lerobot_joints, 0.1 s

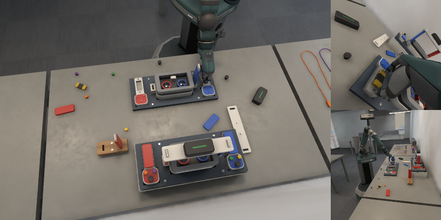R joints -54 18 128 -4 -6, 337 398 49, 6 -2 -100, 52 86 1, 31, tips 15 14 124, 15 74 125, 6 44 65. Torso joints 487. Base. Camera 806 658 826, -27 -28 -92, -77 64 3
{"j1.pos": -53.9, "j2.pos": 18.1, "j3.pos": 128.2, "j4.pos": -4.4, "j5.pos": -6.1, "grip.pos": 32, "thumb_x.pos": 14.7, "thumb_y.pos": 13.5, "thumb_z.pos": 124.2, "index_x.pos": 15.2, "index_y.pos": 74.3, "index_z.pos": 125.3, "middle_x.pos": 6.1, "middle_y.pos": 44.1, "middle_z.pos": 64.8, "t1.pos": 486.6, "forward.pos": 0.0, "left.pos": 0.0, "turn_left.pos": 0.0}

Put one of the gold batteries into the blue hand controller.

{"j1.pos": -53.9, "j2.pos": 18.1, "j3.pos": 128.3, "j4.pos": -4.5, "j5.pos": -6.1, "grip.pos": 31, "thumb_x.pos": 14.7, "thumb_y.pos": 12.5, "thumb_z.pos": 124.2, "index_x.pos": 15.2, "index_y.pos": 75.3, "index_z.pos": 125.3, "middle_x.pos": 6.1, "middle_y.pos": 44.1, "middle_z.pos": 65.2, "t1.pos": 486.6, "forward.pos": 0.1, "left.pos": 0.0, "turn_left.pos": 0.0}
